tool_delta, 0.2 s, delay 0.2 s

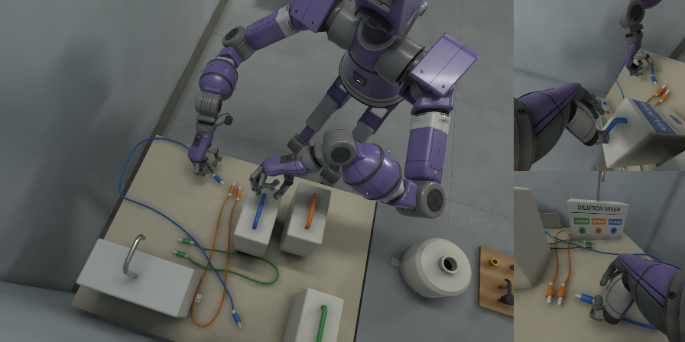R -94 1016 455, 35 88 -32, -68 0 -73, 11, tips 17 28 106, 17 66 107, 6 43 75, -10 40 66. L 72 796 300, -24 84 -48, 95 11 -28, 31, tips 15 -24 124, 23 -70 126, 6 -70 125, -10 -40 66. Base. Camera 1840, 5 91 41, 100 -5 0

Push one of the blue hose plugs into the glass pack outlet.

R501500534502497495501t500500500i500500500m500500500r500500500 L502499537501500501499t500500500i500500500m500500500r500500500
